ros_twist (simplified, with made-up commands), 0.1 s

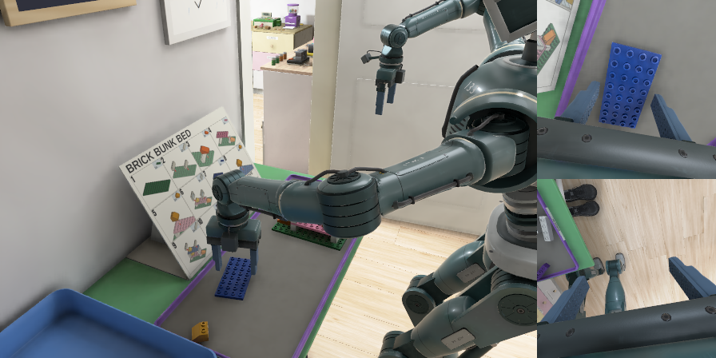R 380 -276 229, 0 0 -100, 0 -100 0, 110. L 493 407 37, 0 0 -100, -94 -33 0, 71. Base. Camera 54 998 675, 45 -75 -49, -86 -51 -1

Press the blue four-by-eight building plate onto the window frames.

right_twist: {linear: {x: 0.000, y: 0.000, z: 0.000}, angular: {x: 0.00, y: 0.00, z: 0.00}}
right_gripper: {position: 0.110}
left_twist: {linear: {x: 0.003, y: -0.002, z: -0.059}, angular: {x: 0.00, y: 0.00, z: 0.00}}
left_gripper: {position: 0.071}
cmd_vel: {linear: {x: 0.000, y: 0.000}, angular: {z: 0.00}}
